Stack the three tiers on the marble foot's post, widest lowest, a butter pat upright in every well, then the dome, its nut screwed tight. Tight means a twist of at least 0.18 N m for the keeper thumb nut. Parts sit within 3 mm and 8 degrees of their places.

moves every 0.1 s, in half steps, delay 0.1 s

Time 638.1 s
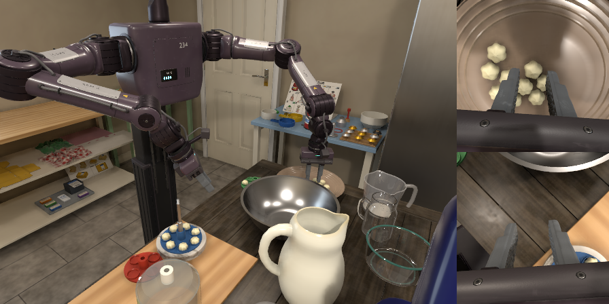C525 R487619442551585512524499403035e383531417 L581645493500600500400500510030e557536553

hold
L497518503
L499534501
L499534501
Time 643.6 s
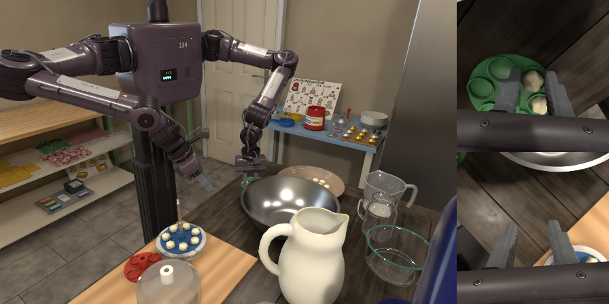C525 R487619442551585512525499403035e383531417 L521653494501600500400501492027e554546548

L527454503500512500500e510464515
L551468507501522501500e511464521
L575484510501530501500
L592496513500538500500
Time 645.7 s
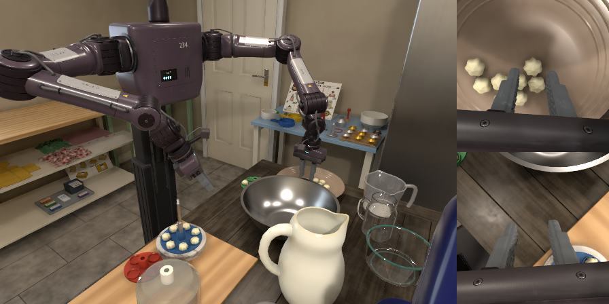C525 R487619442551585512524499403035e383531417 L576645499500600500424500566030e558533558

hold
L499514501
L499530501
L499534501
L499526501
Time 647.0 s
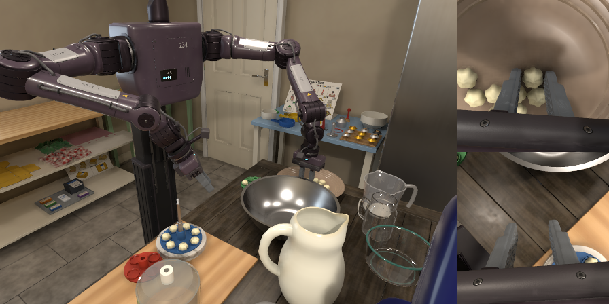C525 R487619442551585512524499403035e383531417 L576653499500600500424500566026e557537555

hold
L499498501500500500497
hold
hold
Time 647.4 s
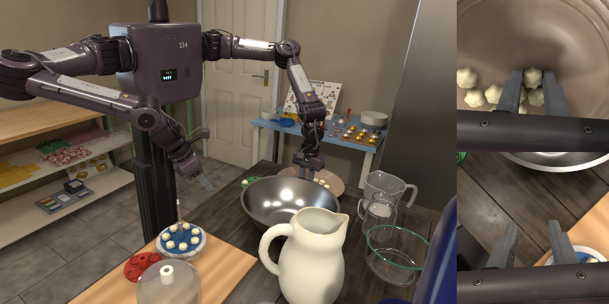C525 R487619442551585512525499403035e383531417 L576653499500600501424500566023e557537555

hold
L497476503
L492456503499498499500
L475454506499492499500e503470517
L452464513500486500500
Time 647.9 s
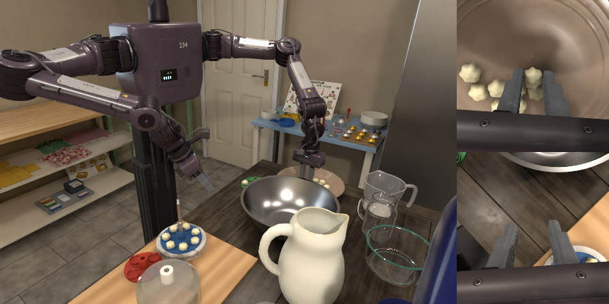C525 R487619442551585512525499403035e383531417 L576649499500600500424500565022e558534557

L428480518500480500500
L412496521500476500500
L405502523500474503500
L403502522499472501500
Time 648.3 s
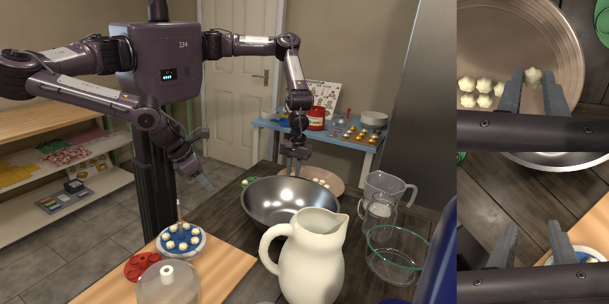C525 R487619442551585512525499403035e383531417 L561643502501600500415501553022e558531564

L402502523500472500500
L402502523500472500500
L406502521500474500500
L412502521501476501500
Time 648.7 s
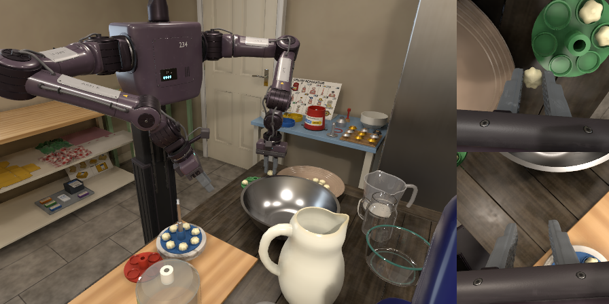C525 R487619442551585512525499403035e383531417 L539644507501600500406501534022e558534567

L431502515500480500500e499512483
L454502511500486500500e501504484
L476500508
hold
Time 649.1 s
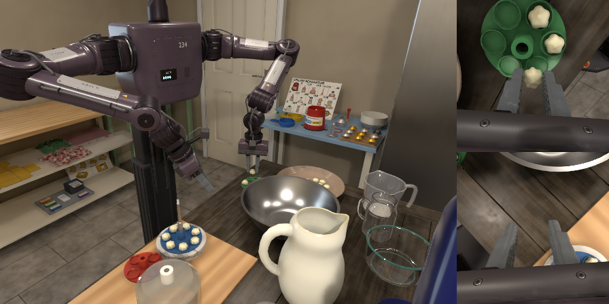C525 R487619442551585512525499403035e383531417 L524645510501600500402501519022e558537564

hold
hold
hold
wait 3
L500512503
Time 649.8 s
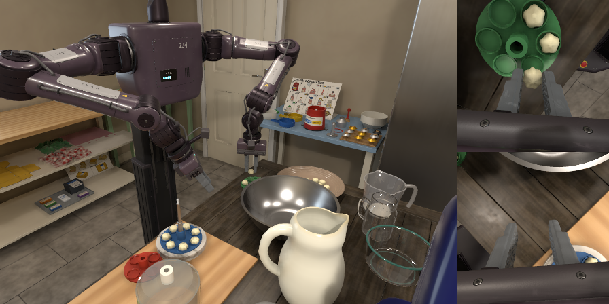C525 R487619442551585512525499403035e383531417 L523644510500600500402500519022e558537563

L502526504
L499530504
L499528504
L499522501
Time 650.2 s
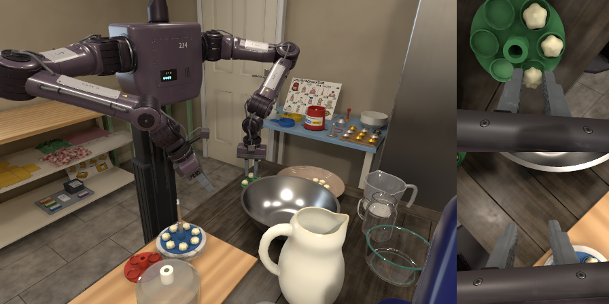C525 R487619442551585512524499403035e383531417 L523649511500600500402500519022e558540563

L499516501499500501505
hold
hold
hold
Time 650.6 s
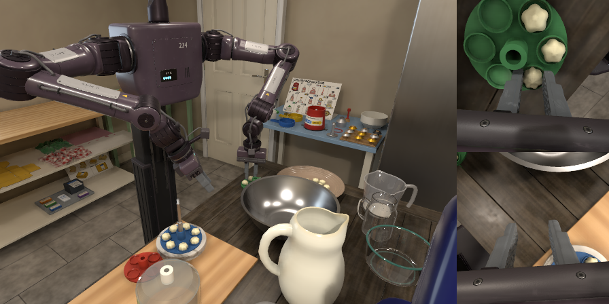C525 R487619442551585512525499403035e383531417 L523653511500600500402500519023e558542562

hold
L500500503
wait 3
L499476501500498500500
L506454500500496500503
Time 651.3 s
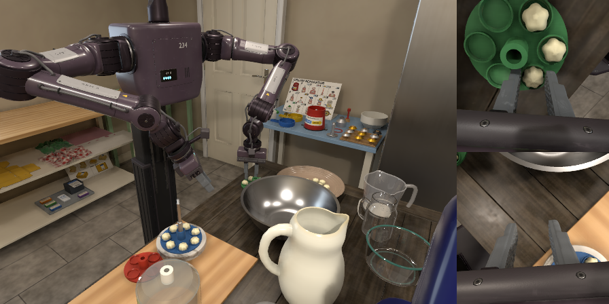C525 R487619442551585512525499403035e383531417 L523653511500600500402500519027e558542563

L527454498499484499500
L551468498501472499500
L576484495500460500500
L595498493500450500500
